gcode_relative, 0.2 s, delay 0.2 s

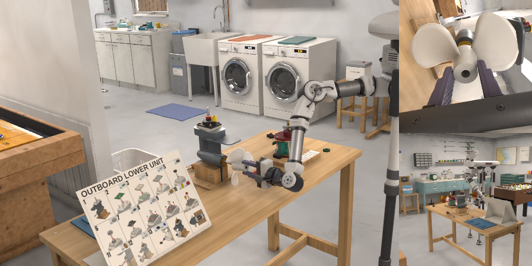R 486 589 113, 98 19 0, 0 2 100, 36. Base. Camera -826 1622 858, 80 -50 -33, -55 -83 -7

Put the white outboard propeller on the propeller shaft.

G91 G1 X23.4 Y4.6 Z0.0 A0.0 B0.0 C0.0 S0.0
